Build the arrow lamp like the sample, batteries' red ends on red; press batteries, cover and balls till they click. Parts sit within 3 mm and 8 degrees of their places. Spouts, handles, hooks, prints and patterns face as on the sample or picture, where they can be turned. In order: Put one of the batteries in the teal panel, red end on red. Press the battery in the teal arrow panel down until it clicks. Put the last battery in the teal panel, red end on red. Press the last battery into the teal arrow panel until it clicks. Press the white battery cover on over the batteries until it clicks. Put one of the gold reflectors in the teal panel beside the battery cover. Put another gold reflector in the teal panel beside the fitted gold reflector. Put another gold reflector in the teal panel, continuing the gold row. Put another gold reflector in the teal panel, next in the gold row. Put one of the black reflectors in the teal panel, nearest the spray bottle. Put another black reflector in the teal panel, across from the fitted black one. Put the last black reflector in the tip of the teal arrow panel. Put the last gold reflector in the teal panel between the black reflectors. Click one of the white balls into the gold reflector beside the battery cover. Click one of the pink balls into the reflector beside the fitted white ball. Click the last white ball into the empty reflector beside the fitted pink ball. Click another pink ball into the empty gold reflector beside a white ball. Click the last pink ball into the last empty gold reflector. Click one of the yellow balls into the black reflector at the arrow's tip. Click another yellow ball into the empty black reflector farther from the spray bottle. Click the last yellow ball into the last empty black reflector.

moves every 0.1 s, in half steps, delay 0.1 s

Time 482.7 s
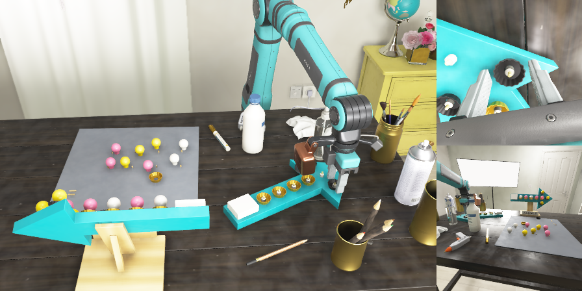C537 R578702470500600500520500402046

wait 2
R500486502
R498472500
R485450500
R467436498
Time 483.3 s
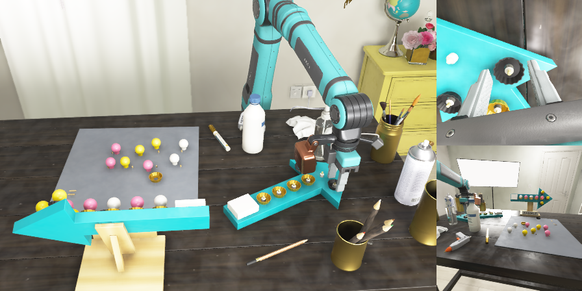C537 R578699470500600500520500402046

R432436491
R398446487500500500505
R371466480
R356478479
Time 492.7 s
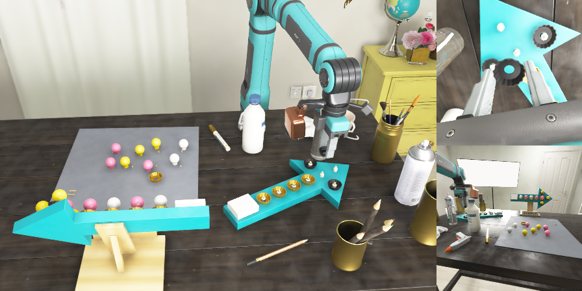C537 R575685485500600500518500402038

R549536514
R522526507
hold
hold
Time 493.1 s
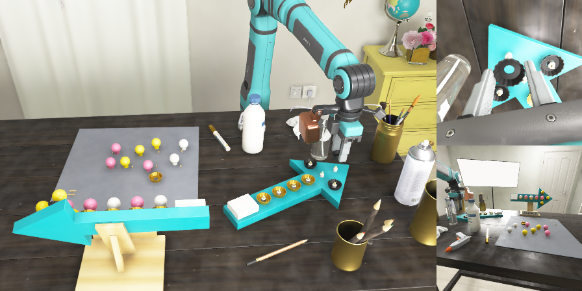C537 R583690487500600500518500402038

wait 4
R497498503
hold
hold
R495508505
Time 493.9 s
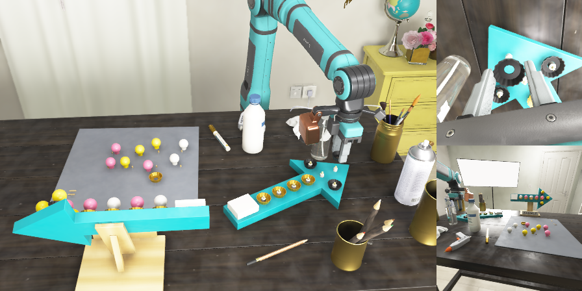C537 R583690488500600500518500402038

R495520505
R495532505
R497538503
R499536502
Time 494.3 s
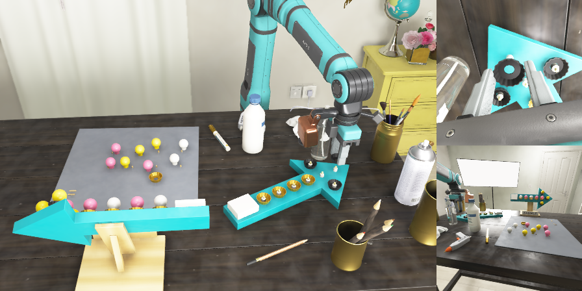C537 R582695488500600500518500402038

R499532502
R499524502
R499518502
R499512502
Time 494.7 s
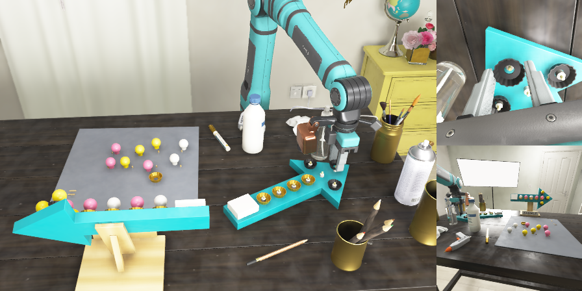C537 R582699488500600500518500402038

R500510502
R500510502
R499510502
R499506502
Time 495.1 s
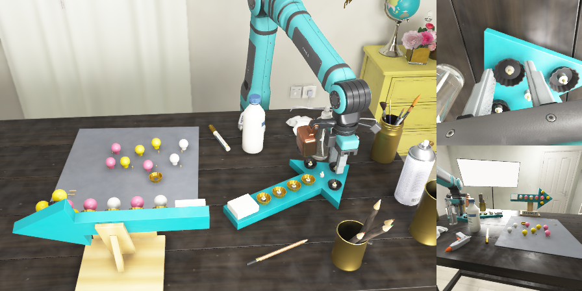C537 R582701488500600500518500402038

hold
hold
hold
R499498502500500500510
R499498502500500500508
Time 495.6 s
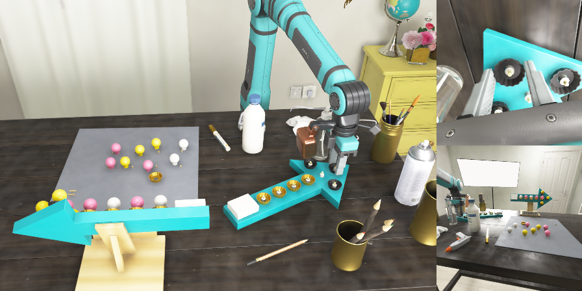C537 R582702488500600500518500402038

hold
hold
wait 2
R499484502
R499468502
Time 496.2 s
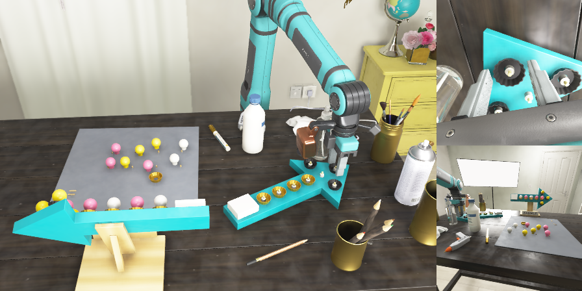C537 R582702488500600500518500402046

R497442503
R486424502500502500500
R451428500500504500500
R411446498500508500505
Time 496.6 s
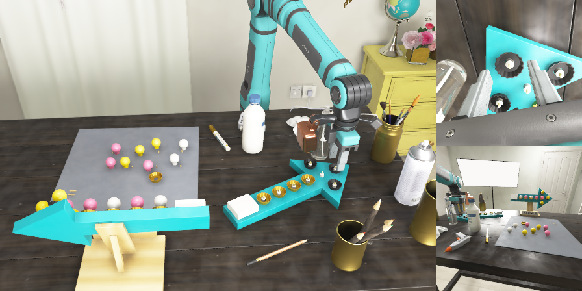C537 R581694488500600500517500402046

R373468498500510500500
R354482496500512500500
R346492496500512500500
R346496496500512502500
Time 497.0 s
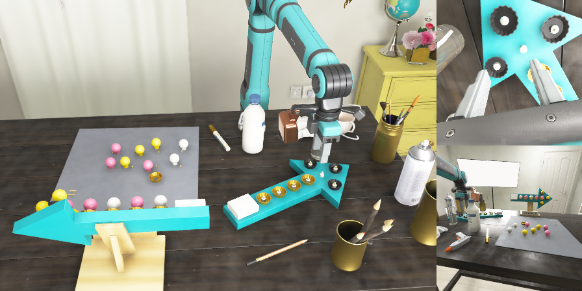C537 R563689487501600500512500401051

R344498497499512502500
R344498497499512502500
R342498497499512502500
R342498495500510502500
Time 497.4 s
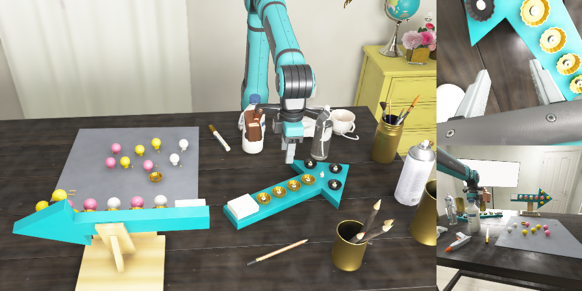C537 R540689486501600500506500400051

R342500495500510502500
R342500495500512500500
R344500495500512500500
R344500495500512502500
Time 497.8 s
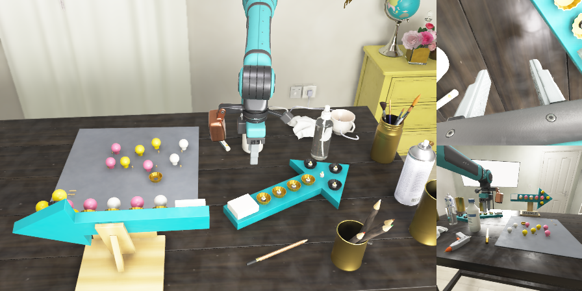C537 R516689485501600500500500400051

R344500495500512502500
R342500497499512502500
R342500497499512502500
R342502495499512502500
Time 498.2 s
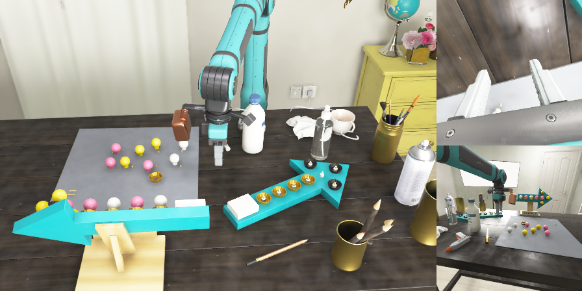C537 R492689484501600500494500400051

R344502495500512502500
R344504495500510502500
R349512498500510502500
R360524501500510502500
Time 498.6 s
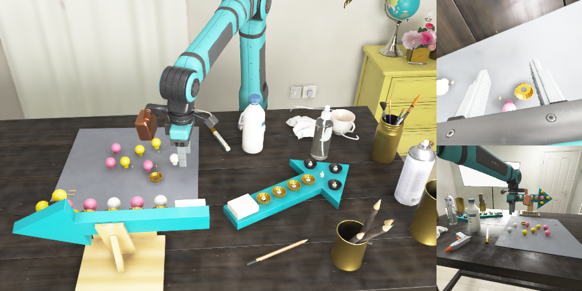C537 R468690483501600500488500401051

R397548502500508502500
R439568503
R474572503
R492560502
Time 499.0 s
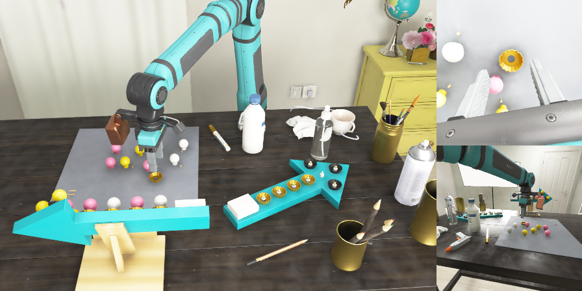C537 R453696484501600500484500401051

hold
R500518500
hold
hold
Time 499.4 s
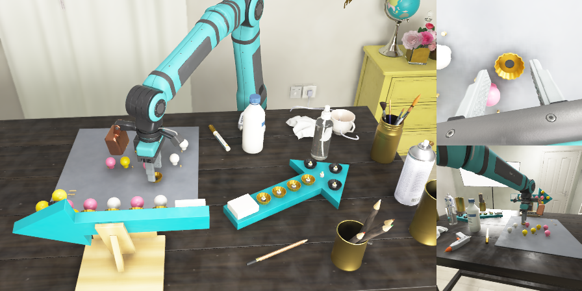C537 R452703484500600500484500401051

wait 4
R502498501
hold
hold
R504502501
R504508501
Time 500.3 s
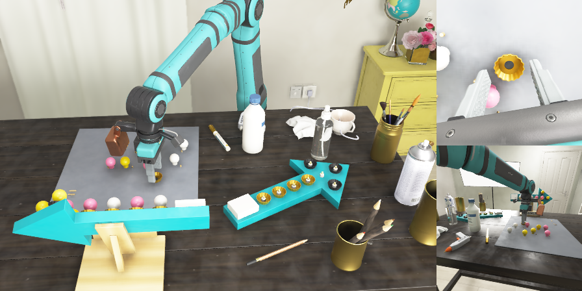C537 R452704484500600500484500401051

R502512501
R502514501
hold
R502506501
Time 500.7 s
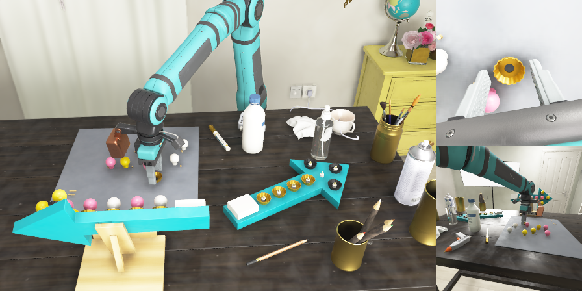C537 R452706483500600500484500401051

hold
hold
R500498502
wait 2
R500498502500502500484
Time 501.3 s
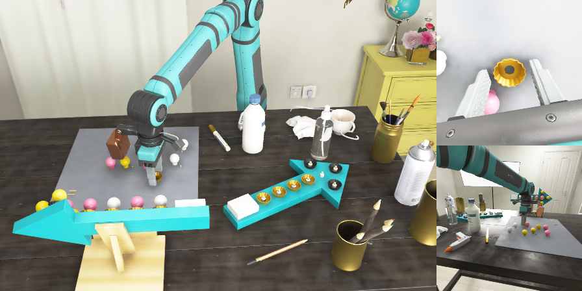C537 R452707484500600500484500401051

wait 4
R502496501500500500497
hold
hold
R502486501
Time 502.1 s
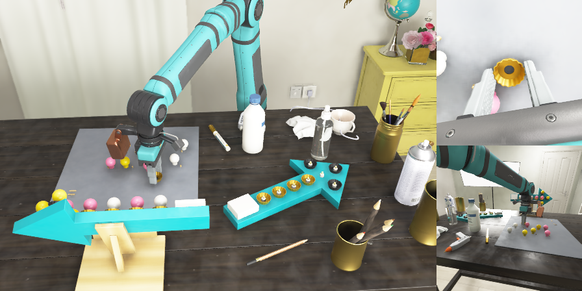C537 R452707484500600500483500402038

R500472502
R502446501
R507426502
R535414501
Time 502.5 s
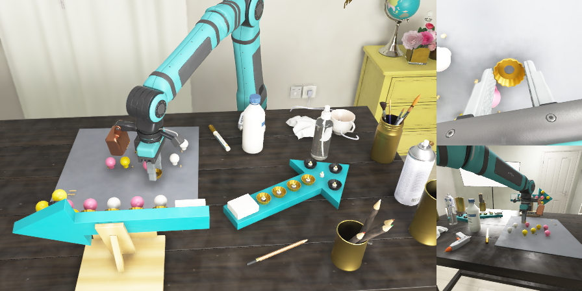C537 R452701484500600500483500402038

R570416500
R607430499500502500500
R632448499498504500500
R643466500500506500500
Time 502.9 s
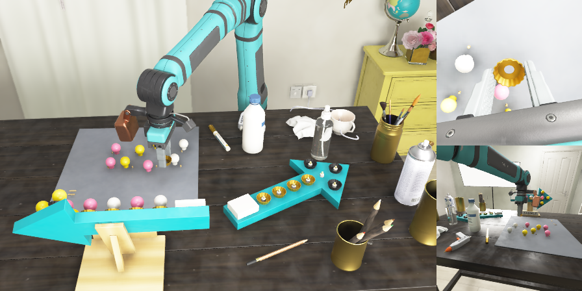C537 R465690483500600500482500402038

R648476499
R649482501500506498500
R651484500
R651486500500506498500
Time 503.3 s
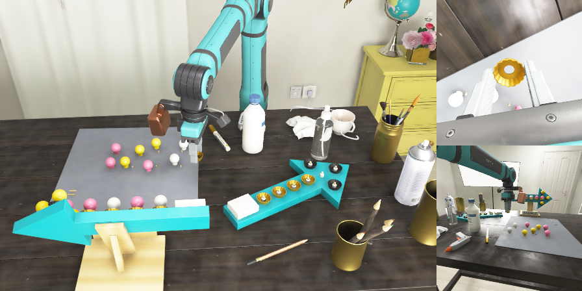C537 R488686483500600500479500402038

R651488500
R651490500500506498500
R651490500
R651490500500506498500
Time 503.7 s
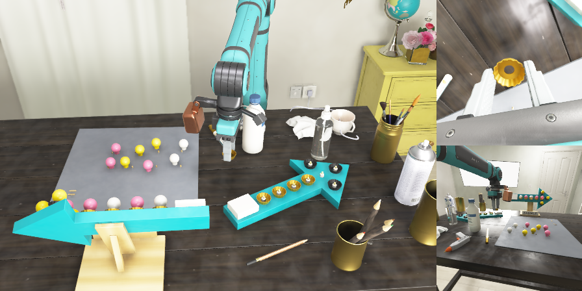C537 R511685482500600500476500403038

R651490500
R651492500500506500500
R651492500
R651494500500506498500
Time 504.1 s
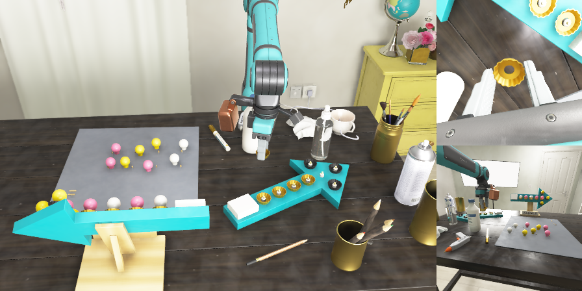C537 R534684482499600500473500404038

R651496500
R649500501500506498500
R645506500
R628516500500506498500
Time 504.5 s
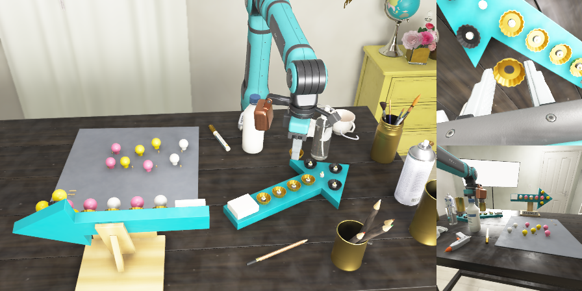C537 R557684482499600500471499404038

R607528499
R574534499501504498500
R544534501
R521524503
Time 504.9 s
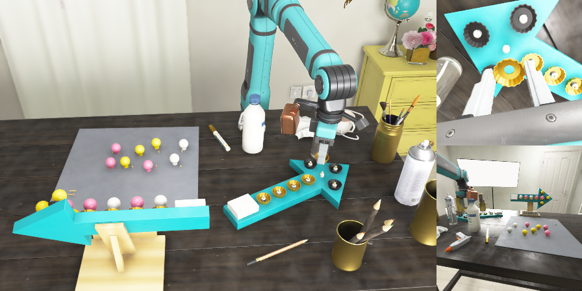C537 R571689481500600500469500405038

hold
hold
hold
hold
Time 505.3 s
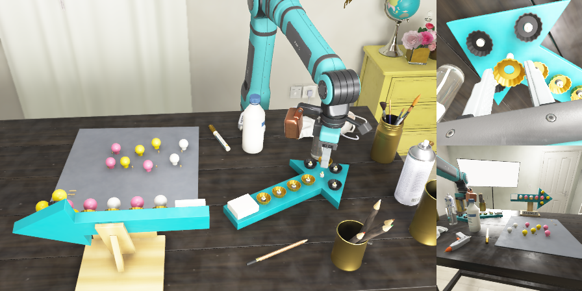C537 R572691482500600500469500405038

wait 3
R497496503
hold
hold
R497498503
hold
hold
R499508502
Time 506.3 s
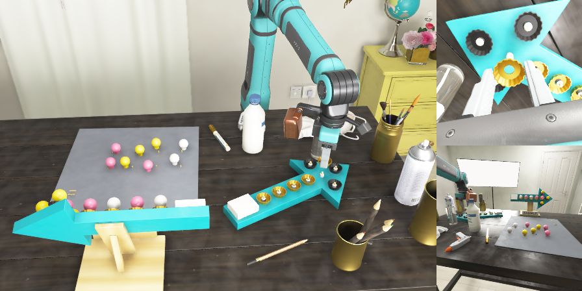C537 R572691482500600500469500405038

R498520500
R498534500
R498538500
R499536502
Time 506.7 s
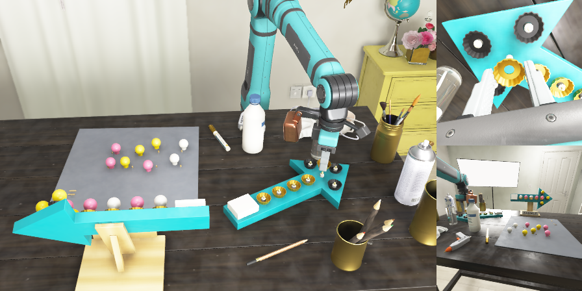C537 R572695481500600500469500405038

R499530502
R499524502
R499516502
R499512502
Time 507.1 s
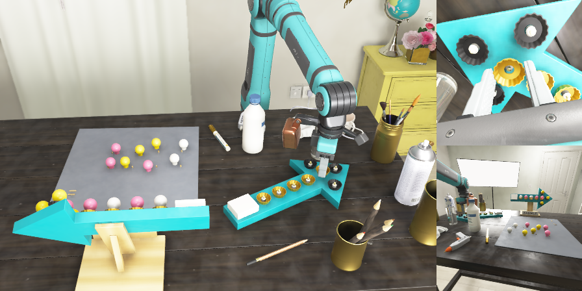C537 R571699481500600500469500405038

R499512502
R499512502
R499510502
hold
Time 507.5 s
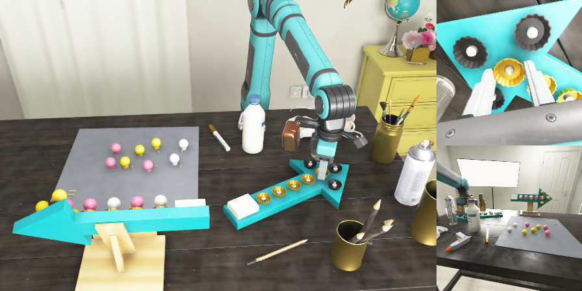C537 R571702481500600500469500405038

hold
hold
hold
R499498502498500500508
hold
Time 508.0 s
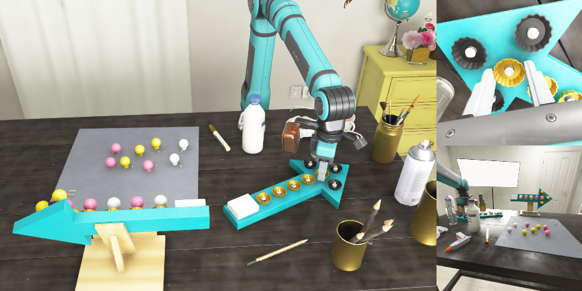C537 R571702481500600500469500405046

hold
hold
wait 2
R500484502
R497470503
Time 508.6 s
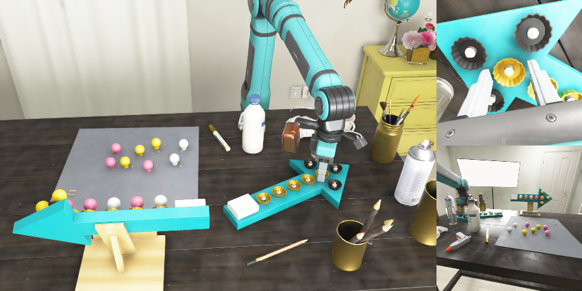C537 R571702481500600500469500405046

R485446504
R463432509
R425434515500498500500
R390446522500496500494
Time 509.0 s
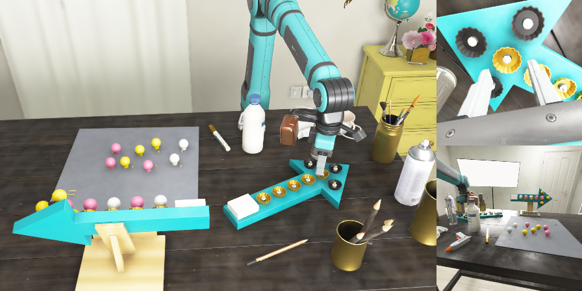C537 R567694482500600500469500405046

R365464529500494500500
R351478530500494500500
R347486531500494500500
R345492532500494500500
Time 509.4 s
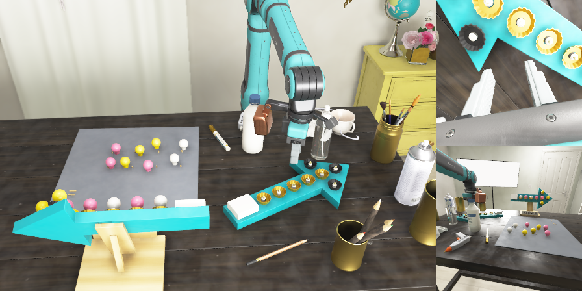C537 R546689486501600500472500404040

R343496532500494502500
R343496532500492502500
R343498530
R343498530500492502500
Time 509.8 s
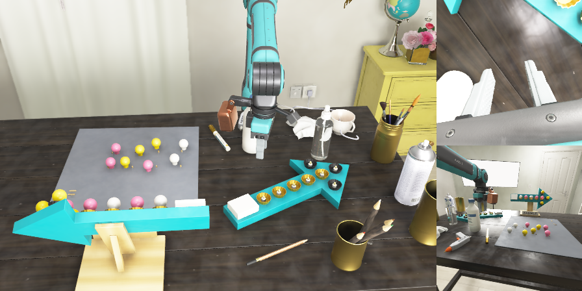C537 R522689491501600500475500403040

R343500530
R343500532500494502500
R341502533500494502500
R343504532499492502500
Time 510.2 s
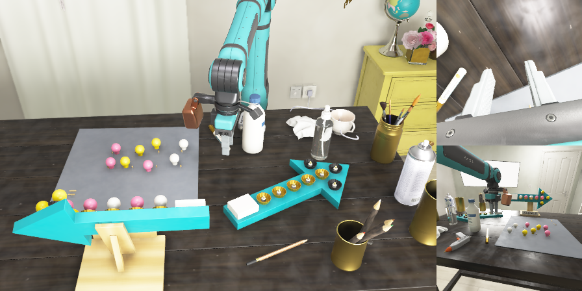C537 R498689495501600500478500402040

R343508530499492502500
R346514529500492502500
R362526527500494502500
R384536522500494502500
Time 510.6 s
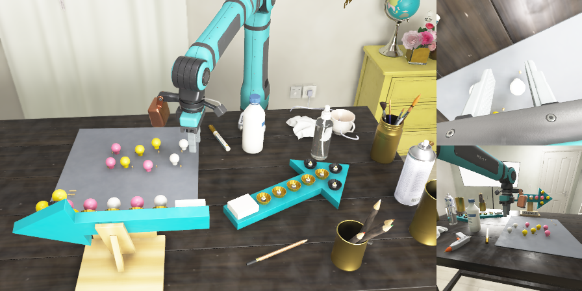C537 R475691500501600500482500402040

R420540517
R451538511500496502500
R477528506
hold
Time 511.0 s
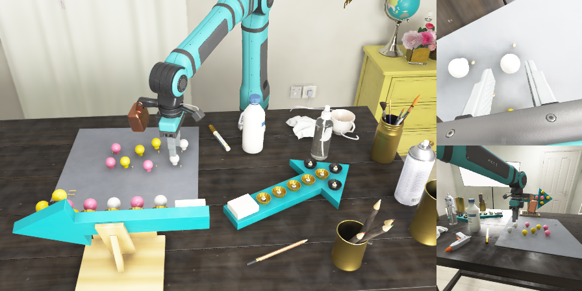C537 R464697502501600500485500401040

hold
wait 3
R502498501
R504498501
R506500500
